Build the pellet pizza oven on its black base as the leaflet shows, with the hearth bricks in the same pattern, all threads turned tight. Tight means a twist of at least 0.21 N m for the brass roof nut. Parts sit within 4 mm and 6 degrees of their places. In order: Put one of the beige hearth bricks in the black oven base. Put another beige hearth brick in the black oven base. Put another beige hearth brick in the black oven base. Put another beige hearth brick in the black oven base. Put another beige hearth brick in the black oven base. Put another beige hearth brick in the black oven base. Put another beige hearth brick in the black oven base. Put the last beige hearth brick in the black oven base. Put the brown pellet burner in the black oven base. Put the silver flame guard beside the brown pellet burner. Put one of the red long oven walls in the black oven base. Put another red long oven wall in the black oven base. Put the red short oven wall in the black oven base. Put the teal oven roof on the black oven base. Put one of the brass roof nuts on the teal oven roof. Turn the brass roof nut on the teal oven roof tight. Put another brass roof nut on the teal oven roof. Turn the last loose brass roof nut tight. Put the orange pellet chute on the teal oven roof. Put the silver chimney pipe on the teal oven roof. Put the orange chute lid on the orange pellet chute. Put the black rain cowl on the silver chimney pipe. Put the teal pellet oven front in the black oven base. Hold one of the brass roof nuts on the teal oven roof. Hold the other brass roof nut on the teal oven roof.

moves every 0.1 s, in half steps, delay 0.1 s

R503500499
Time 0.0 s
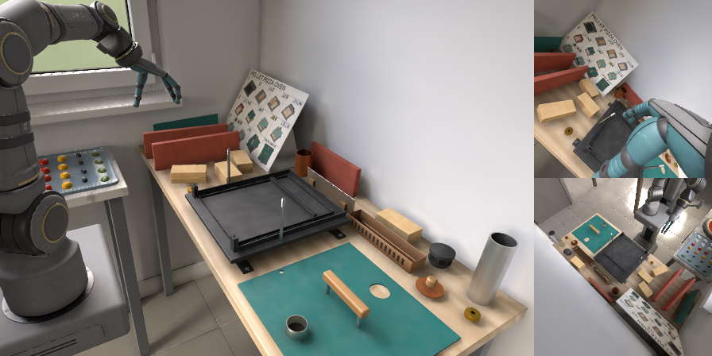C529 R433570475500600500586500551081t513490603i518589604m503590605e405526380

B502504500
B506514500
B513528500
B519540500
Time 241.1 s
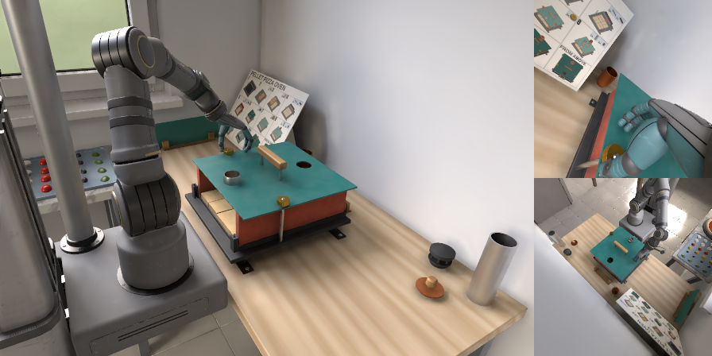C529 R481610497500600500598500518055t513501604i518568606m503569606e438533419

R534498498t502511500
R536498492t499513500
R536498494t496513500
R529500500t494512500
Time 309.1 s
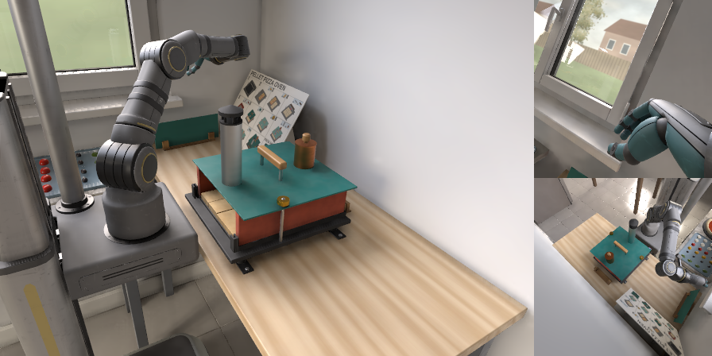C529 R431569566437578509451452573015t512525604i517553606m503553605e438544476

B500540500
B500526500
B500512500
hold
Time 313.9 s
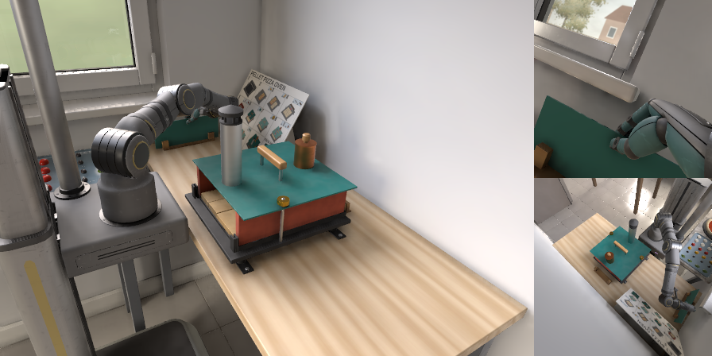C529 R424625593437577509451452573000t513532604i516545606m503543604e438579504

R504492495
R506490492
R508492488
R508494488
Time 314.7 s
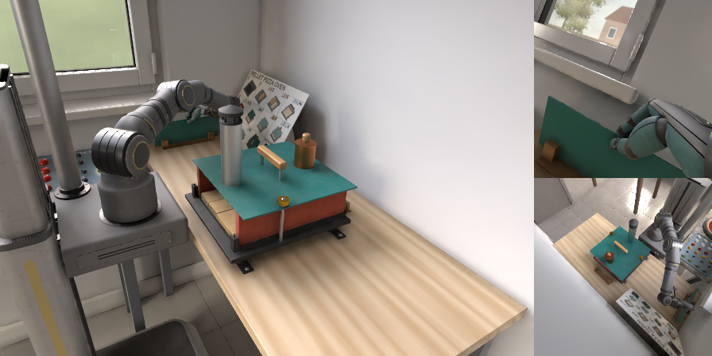C529 R426624590437577509451452573000t512532604i516544606m503543604e438575503

R508496486
R508498486
R508498486t501514495
R510498487
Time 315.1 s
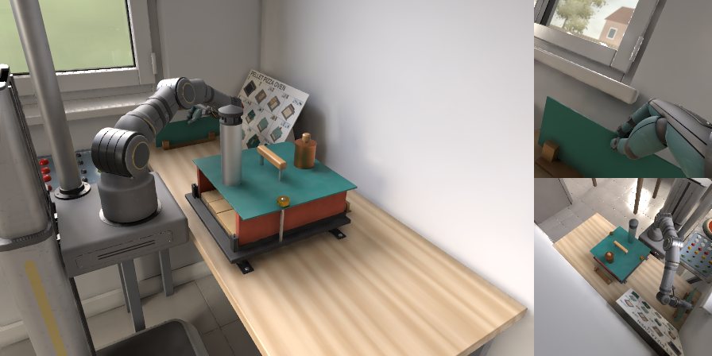C529 R427624588437577509451452573000t512532604i516543606m503543604e438573502

R510498487
R508500488
R506502492
R503504493
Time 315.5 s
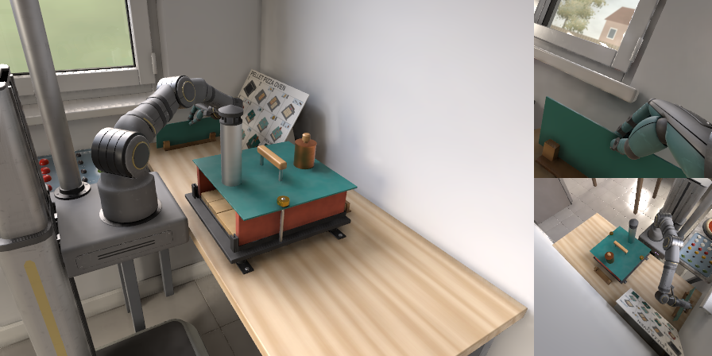C529 R428624587437577509451452573000t512532604i516543606m503543604e439572502

hold
R502504496t500511496i501491497
Rt500504499i501497499m500499500
Rt500499500i499500500m500501500
Rt500498500i499501500
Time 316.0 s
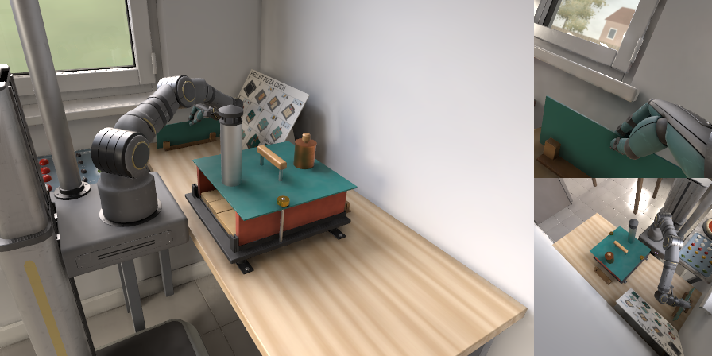C529 R429625587437577509451452573000t512532604i517544606m503543604e439572502

Rt500498500i499502500m500502500
Rt500498500i499502500m500503500
Rt500495500i499509500m500506500
Rt500493500i501514499m500507501
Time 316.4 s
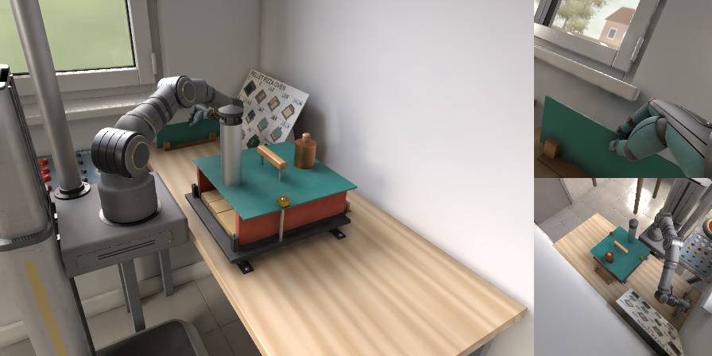C529 R429625587437577509451452573004t512529605i515544606m503546604e439572502

Rt501495500i502514497m500506501
Rt501499500i503510497
Ri502500500m501502500
Ri501496502
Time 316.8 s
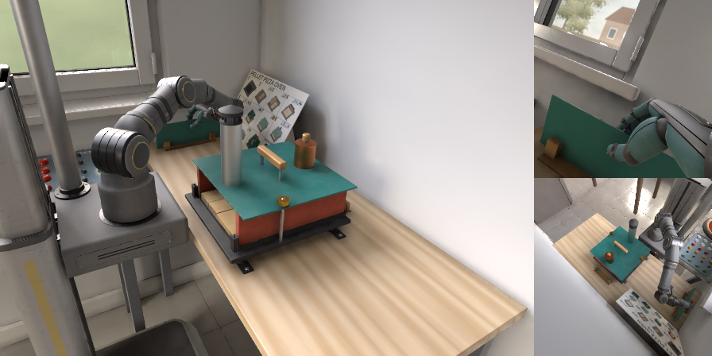C529 R429625587437577509451452573020t513524605i517559604m503554605e439572502

hold
hold
Ri500497500
Ri500497499
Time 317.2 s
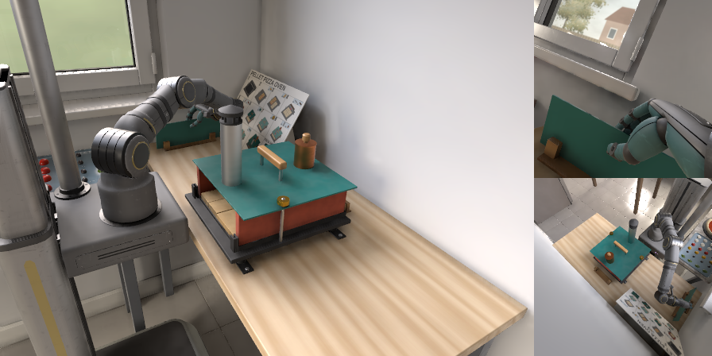C529 R429625587437577509451452573018t513525605i518556606m504554605e439572502

Ri500497499
hold
hold
R499498497501504492500
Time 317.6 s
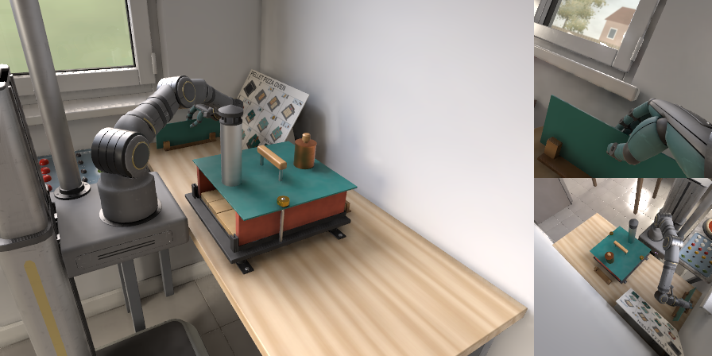C529 R429625587437577509451452573017t513525605i518554605m504554605e439572502

R499498497504508482500
R496498498506514472500
R497498497507516466500
R495498496506516461500
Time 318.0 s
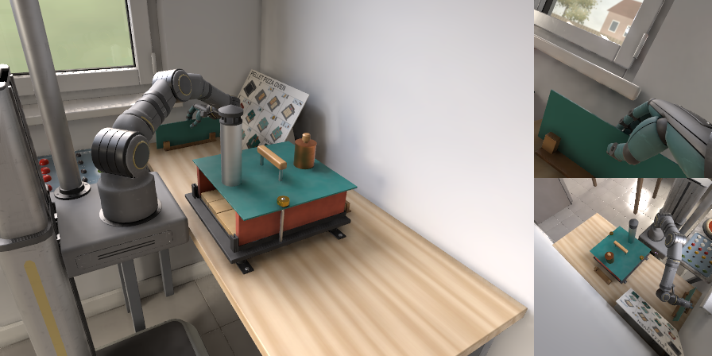C529 R428625587447584514450456574017t513525605i518554605m504554605e435565500

R495498496507516459500i499498500
R497496497507516459500e449442477
R495496496507516459500
R497498497508514458500
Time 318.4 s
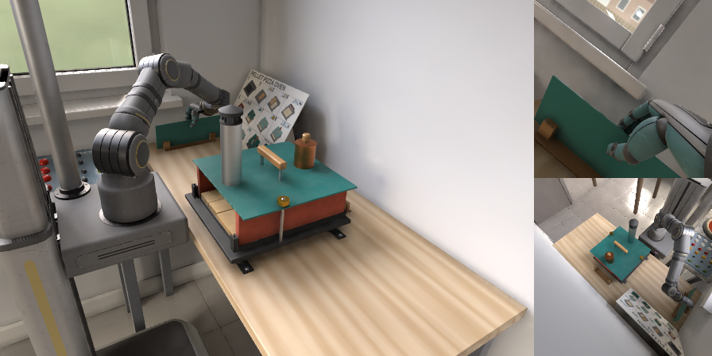C529 R428626587466592521448463577016t513525605i517553606m504554605e430558497

R496498498508514458500i500499499
R496498498508512458500
R495498498508512458500
R495498496508510458500i501500500
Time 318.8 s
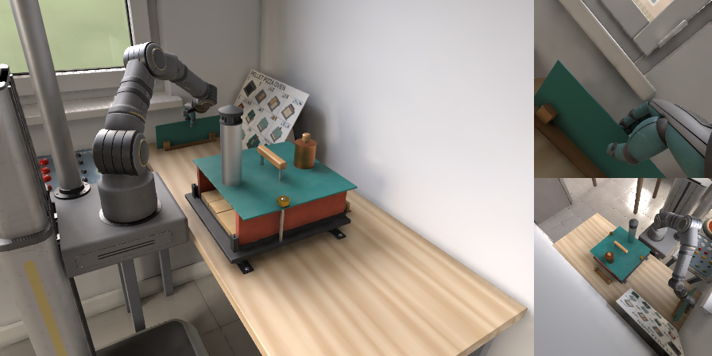C529 R428626587492596527446473580016t513525605i517553605m504554605e421549492

R495498496508510458500
R496498498508508458500
R496498498508508458500
R496498500511508457500
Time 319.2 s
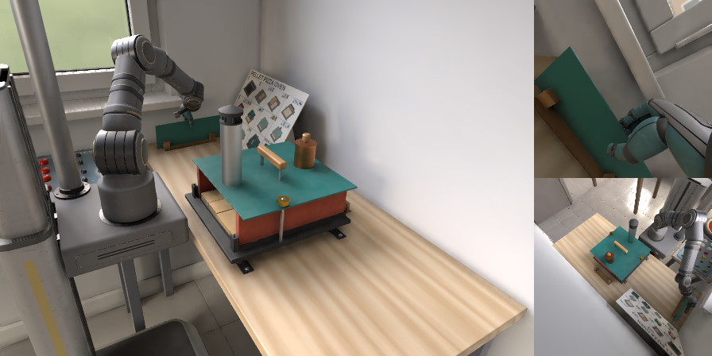C529 R428626587515594532445481581017t513525605i518553605m504554605e416545489

R496500498511506457500e465490485
R495500498511506457500
R496500498508504458500
R497502497508504458500
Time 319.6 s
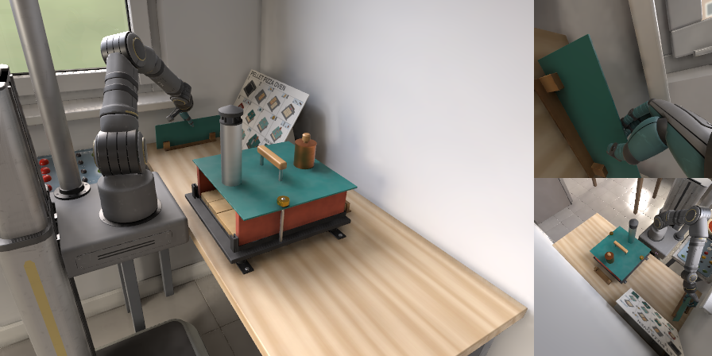C529 R428625587537585536444489582017t513525605i518554605m504554605e410544486

R499502497507504459500e415520495
R497502497505502463500
R498496499506502468500e406536495
R500494500505500478500i499500500
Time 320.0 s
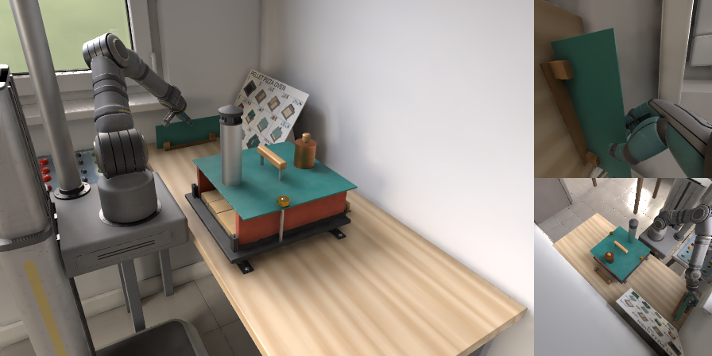C529 R428626587554575538444498583017t513525605i518554605m504554605e398547486

hold
hold
Ri500499500
hold
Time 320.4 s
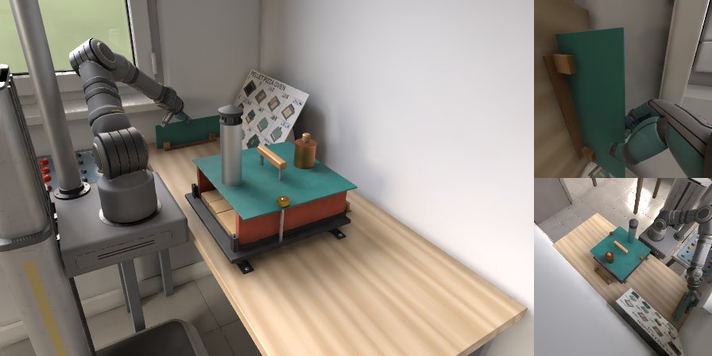C529 R428625587558571540444500583017t513525605i517555605m504554605e393549485

hold
R502498501i500498500
R500498504500502500500t500503500i500499500m500497500
Rt500505500m500495500
Rt500505500
Rt500505500m499500500
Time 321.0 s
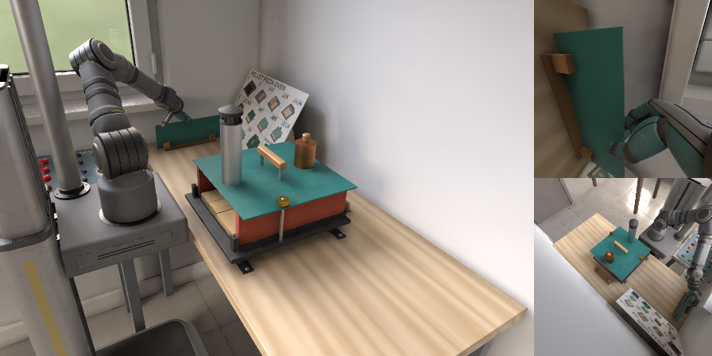C529 R427625588559571539444500583012t513528605i517554606m504552606e393550486

Rt500505500
Rt500505500
Rt500505500
Rt500502499i500498499m501498499
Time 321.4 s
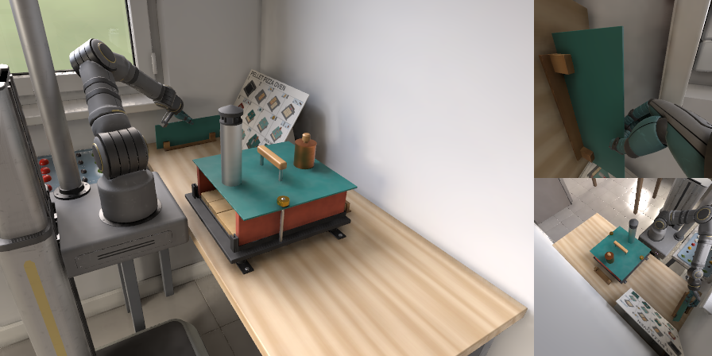C529 R427625588559571539444500583007t513533605i517554606m503553606e393550486

Rt500505498i500495499m501497499
Rt501509495i500492497m500495498
Rt501511495i500491497m500495498
hold
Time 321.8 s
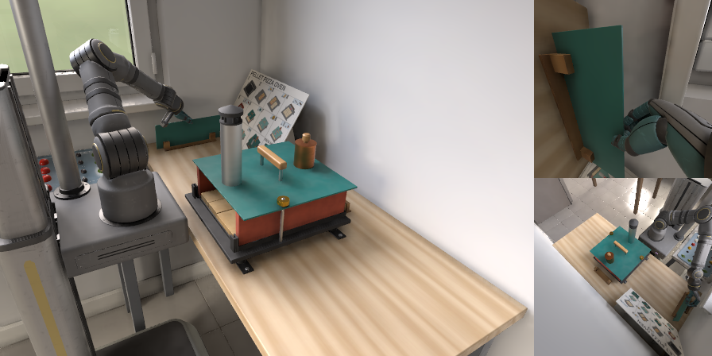C529 R428625588559571539444500583000t513538603i518550604m503550605e393550486

hold
hold
hold
hold
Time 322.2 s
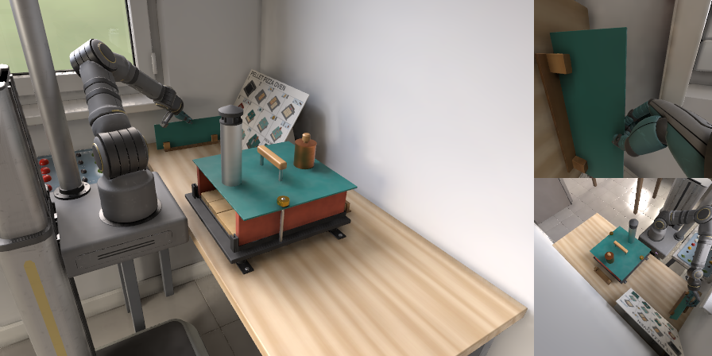C529 R428625588559571539444500583000t514538603i518550604m504550604e393550486

hold
hold
hold
hold
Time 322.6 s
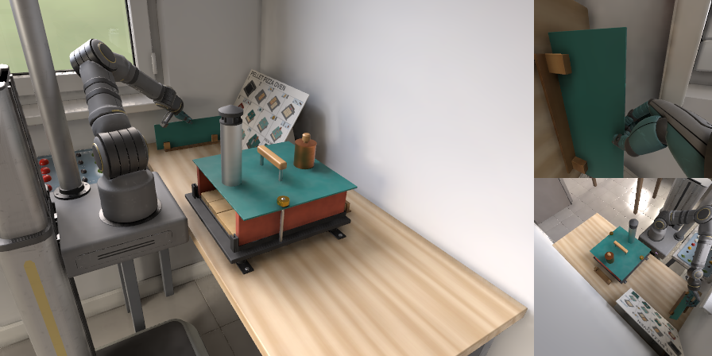C529 R428625588559571539444500583000t514538603i518550604m504550604e393550486

hold
R501496498e489506500
Re487508499
hold
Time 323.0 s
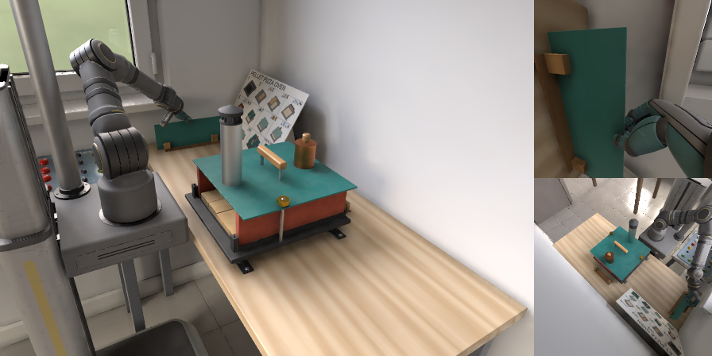C529 R428625588559571539444500583000t514538603i518550604m504550604e392550486

hold
hold
hold
hold
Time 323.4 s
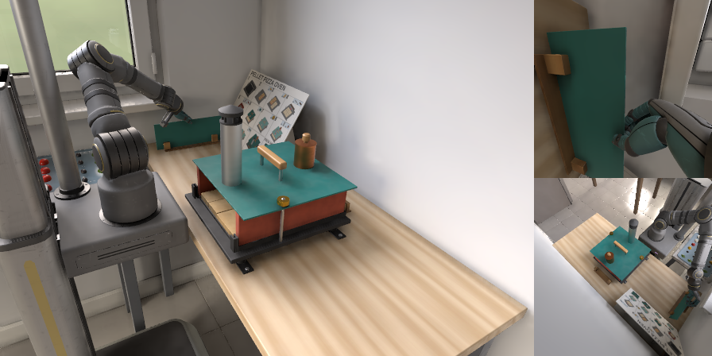C529 R427625588559571539444500583000t513538603i518550604m504550604e391551485

hold
hold
hold
R502498496
R502496495
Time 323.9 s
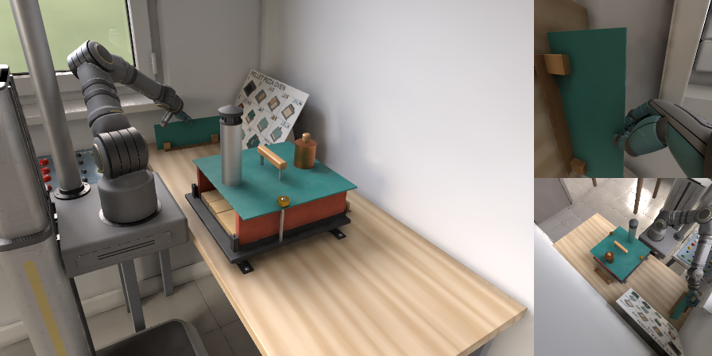C529 R427625588559571539444500583000t513538603i518550604m504550604e391551485

R505496494e488504497
R506496492
R507498490
R505498489e482510496
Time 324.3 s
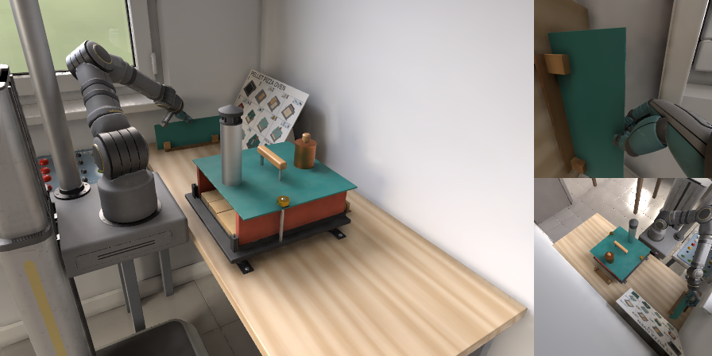C529 R428625587559571539444500583000t514538603i518550604m504550604e390551485

R504500491
R503500493
R504500495
R504500495
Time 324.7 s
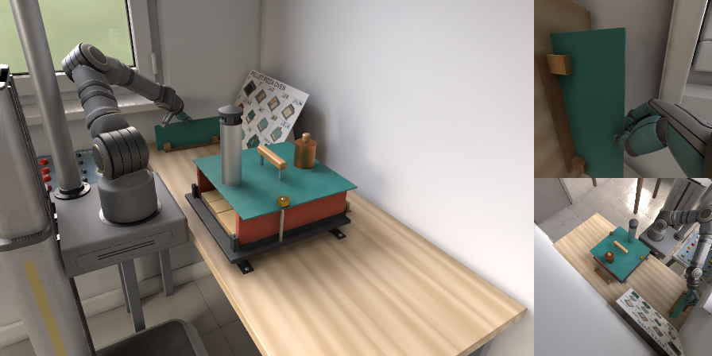C529 R428625586559571539444500583000t514538603i518550604m504550604e387552485

R503502497
Rt500506498i499495499
Rt500502499i500498499m500499499
Rt500499500i500501500m500501500
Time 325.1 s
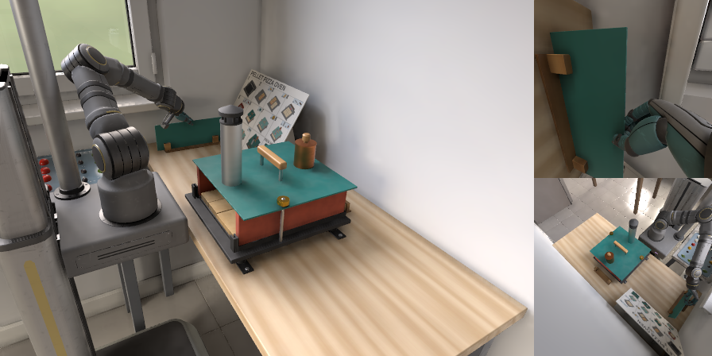C529 R429625586559571539445500583000t513538603i518550605m504550604e387553485

Rt500499500m500502500
Rt500498500i500502500m500502500
Rt500498500i500503500m500503500
Rt500498500m500502500
Rt500497500i500501500m500500501
R500500500t500493501m500500501
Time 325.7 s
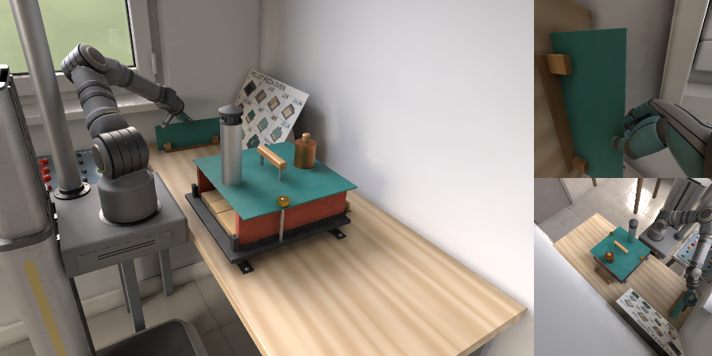C529 R429625586559571539444500583006t513534603i518554605m503553605e387553485

R498500504t500492501
R497498507i500500501
R499498508t500496501m500501500
hold
